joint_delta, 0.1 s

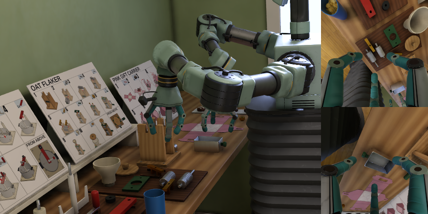R joints 109 18 -112 138 -123 86 -77, 337 -64 98, 17 -2 -99, 98 -14 17, 94, tips 0 -55 147, 48 27 147, -48 27 147. L joints 100 66 -83 120 -124 120 5, 425 331 200, 12 -2 -99, 98 -15 12, 65, tips 0 41 147, 35 -20 147, -35 -20 147. Torso joints 374. Base. Camera 17 1798 670, 27 -93 -25, -96 -25 -9

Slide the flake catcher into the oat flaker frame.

R495496494501490498501501t500500500i500500500m500500500 L500500500500500500500501t500501499i501500500m499500500 B500500500
